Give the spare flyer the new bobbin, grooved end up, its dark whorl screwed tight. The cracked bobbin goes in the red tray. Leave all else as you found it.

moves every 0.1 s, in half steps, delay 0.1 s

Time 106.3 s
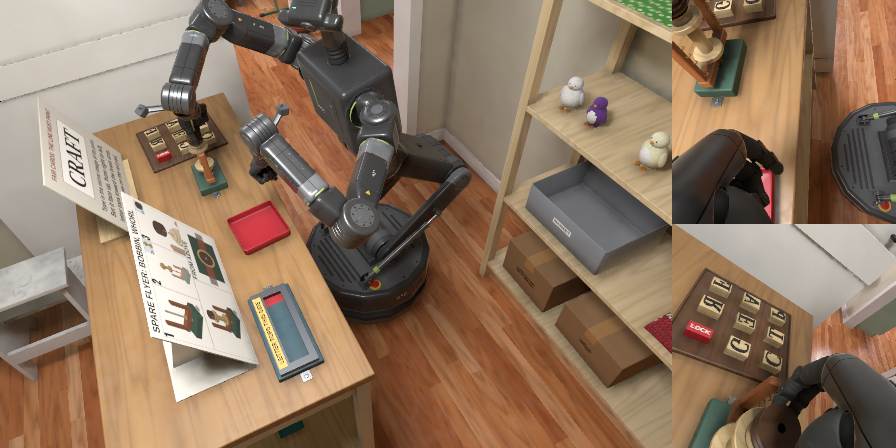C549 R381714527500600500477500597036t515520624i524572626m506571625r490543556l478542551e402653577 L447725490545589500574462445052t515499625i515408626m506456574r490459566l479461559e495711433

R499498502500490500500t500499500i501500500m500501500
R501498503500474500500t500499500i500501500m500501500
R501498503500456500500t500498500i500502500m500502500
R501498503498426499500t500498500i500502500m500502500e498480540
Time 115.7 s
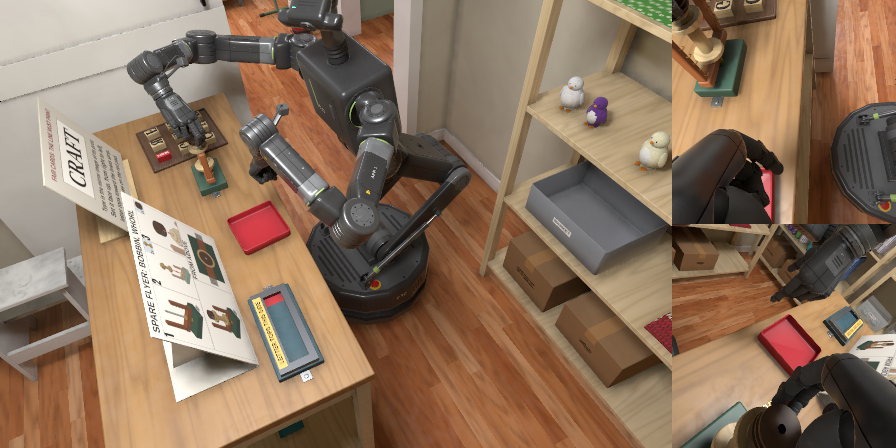C549 R381714527500600501564500423038t514520625i524573626m507572626r490540566l479539559e379689616 L447725490545589500574462445052t515499625i515408626m506456574r490459566l479461559e495710433

R500498504500606500500t504529491i498483496m499486494
R503498503500606500500t504525493i498485496m500488495r500500497l501501497
R503496503500604500500i498484497m500487496r500500497l501500498e517452534
R503496503499602502500t503523494i498485497m500488496r500500497l500500498
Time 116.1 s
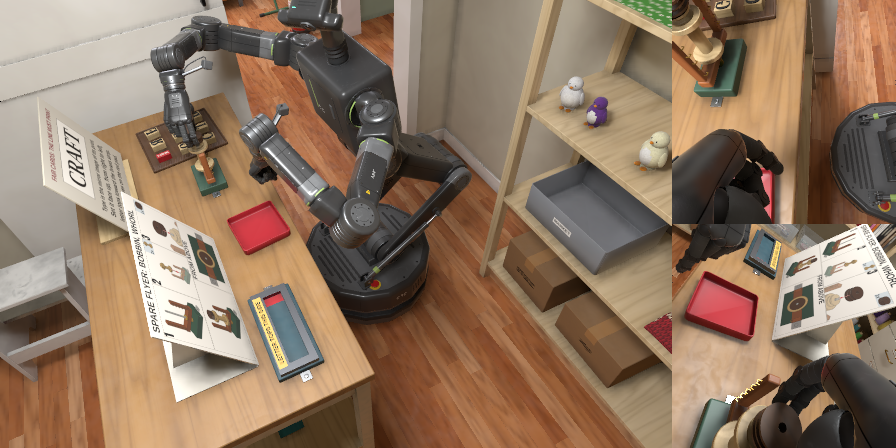C549 R380715527501600501497501400035t514522624i524572625m506571625r490540562l479540556e382682627 L447725490545589500574462445052t515499625i515408626m506456574r490459566l479461559e495710433

R504498501499602502500t503521495i498486497m500489497r500500497l500500498
R504498501500604500500t503517496i499488497m500491497l500500498
R504498501502610501500t503513497i499490498m500493498r500501497l500501498e511440438
R504498501502614501500t503511498i499491498l500501498
